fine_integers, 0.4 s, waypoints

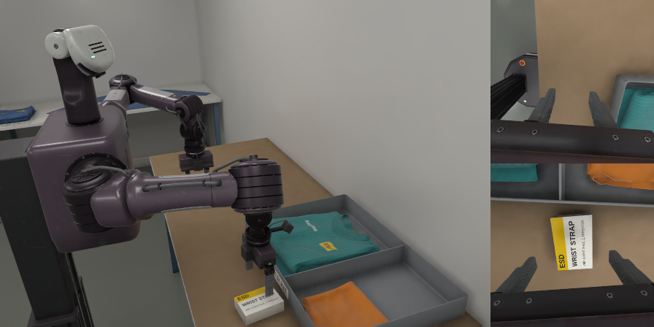R 423 -84 910, -3 0 -100, 16 -99 0, 110. L 335 315 1023, 0 0 -100, 100 0 0, 51. Base. Camera 180 -927 1645, 23 89 -40, 96 -28 -5
42336,-8381,91007,-31292,-2585,407,11000,33469,31519,102255,22158,22265,12,5053,0,0,0

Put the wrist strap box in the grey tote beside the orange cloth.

42040,-8579,83630,-31134,-2396,-2130,11000,33481,31531,102244,22159,22268,12,5053,-27,7,4
